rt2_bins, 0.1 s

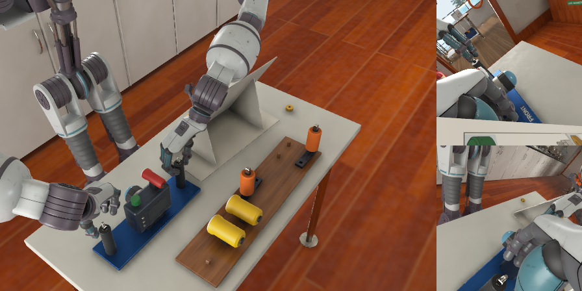R 481 -370 160, -3 2 -100, -34 94 2, 55, tips 21 20 153, 34 96 155, 9 96 154. L 479 -66 112, 1 -1 -100, 18 98 -1, 24, tips 22 -35 154, 34 -80 155, 8 -80 155. Base. Camera 1124 -718 1080, -43 57 -70, 80 60 0

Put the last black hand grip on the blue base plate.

0 128 128 128 128 128 128 135 128 128 128 128 128 128 128 128 128 128 128 132 128 128 123 197 128 130 128 128 126 128 128 126 128 128 128 128
